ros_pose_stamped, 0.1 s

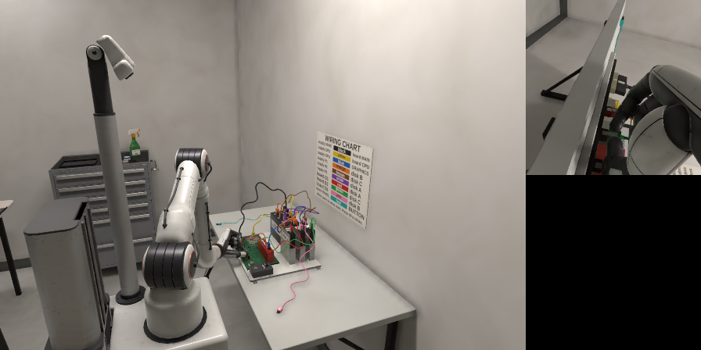R 420 515 34, 92 11 -39, -5 99 15, 0, tips 20 51 153, 26 80 157, 9 64 89, -14 60 80, -31 60 72. Base. Camera 36 -789 814, 32 90 -29, 94 -34 -1
pose: {position: {x: 0.4200, y: 0.5153, z: 0.0342}, orientation: {x: 0.019, y: 0.832, z: 0.076, w: 0.549}}
gripper: {position: 0.0000}
thumb: {thumb_x: 0.0201, thumb_y: 0.0508, thumb_z: 0.1532}
index: {index_x: 0.0259, index_y: 0.0801, index_z: 0.1567}
middle: {middle_x: 0.0095, middle_y: 0.0641, middle_z: 0.0889}
ring: {ring_x: -0.0140, ring_y: 0.0602, ring_z: 0.0798}
little: {little_x: -0.0313, little_y: 0.0596, little_z: 0.0724}
base: {forward: 0.0000, left: 0.0000, turn_left: 0.000}

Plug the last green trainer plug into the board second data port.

pose: {position: {x: 0.4219, y: 0.5148, z: 0.0339}, orientation: {x: 0.021, y: 0.838, z: 0.070, w: 0.540}}
thumb: {thumb_x: 0.0266, thumb_y: 0.0674, thumb_z: 0.1455}
index: {index_x: 0.0290, index_y: 0.0633, index_z: 0.1467}
middle: {middle_x: 0.0095, middle_y: 0.0641, middle_z: 0.0888}
ring: {ring_x: -0.0141, ring_y: 0.0605, ring_z: 0.0797}
little: {little_x: -0.0308, little_y: 0.0596, little_z: 0.0723}
base: {forward: 0.0001, left: 0.0000, turn_left: 0.000}
